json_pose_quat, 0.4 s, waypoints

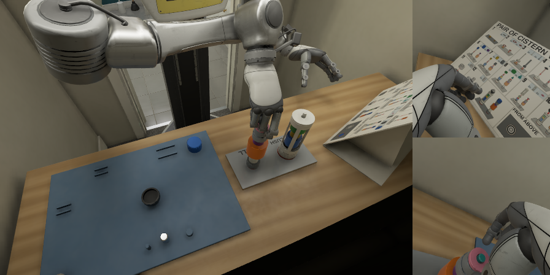R 560 41 197, 2 0 -100, 96 -27 2, 28, tips 15 21 123, 17 81 123, 7 48 75, -11 44 68. L 399 362 133, 89 -6 -46, -7 -100 0, 104, tips 9 10 133, 25 -112 135, 6 -113 135, -11 -113 131. Base. Camera 845 -191 600, -59 18 -79, 33 94 -3
{"right": {"position": [0.560, 0.041, 0.197], "rotation": [0.008, 0.796, 0.605, 0.008], "gripper": 0.028, "thumb": [0.015, 0.021, 0.123], "index": [0.017, 0.081, 0.123], "middle": [0.007, 0.048, 0.075], "ring": [-0.011, 0.044, 0.068]}, "left": {"position": [0.399, 0.362, 0.133], "rotation": [0.017, 0.853, -0.030, 0.520], "gripper": 0.104, "thumb": [0.009, 0.010, 0.133], "index": [0.025, -0.112, 0.135], "middle": [0.006, -0.113, 0.135], "ring": [-0.011, -0.113, 0.131]}, "base": [0.000, 0.000, 0.000]}

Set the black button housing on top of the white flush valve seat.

{"right": {"position": [0.560, 0.041, 0.209], "thumb": [0.015, 0.020, 0.122], "middle": [0.007, 0.047, 0.080], "ring": [-0.011, 0.044, 0.071]}, "left": {"rotation": [0.017, 0.853, -0.031, 0.520], "middle": [0.007, -0.113, 0.135]}}
